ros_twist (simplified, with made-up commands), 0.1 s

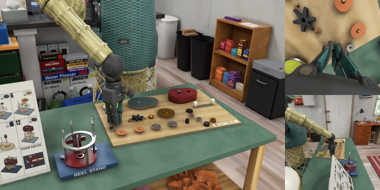R 707 -25 33, -1 0 -100, 82 -57 -1, 10. Camera 1755 49 631, -91 3 -42, 3 100 2

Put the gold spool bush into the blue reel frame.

twist: {linear: {x: -0.007, y: 0.002, z: 0.067}, angular: {x: 0.00, y: 0.00, z: 0.00}}
gripper: {position: 0.000}
